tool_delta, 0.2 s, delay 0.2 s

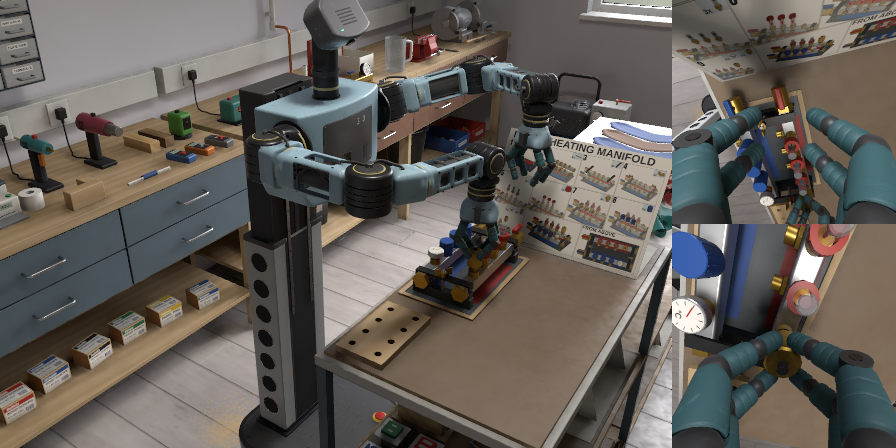R 301 755 1316, -2 100 -3, 95 1 -30, 2, tips 20 -8 129, 19 10 130, -19 12 130, -19 -13 130. L 462 658 1515, 0 100 0, 62 0 -78, 37, tips 19 27 131, 19 -27 131, -19 -26 131, -19 27 131. Base. Camera 889, -1 46 89, 100 2 0

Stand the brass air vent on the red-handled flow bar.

R498499501504501629498t499505498i500488494m500487494r500514494 L500500500i500500500m500500500r500500500 B500500500
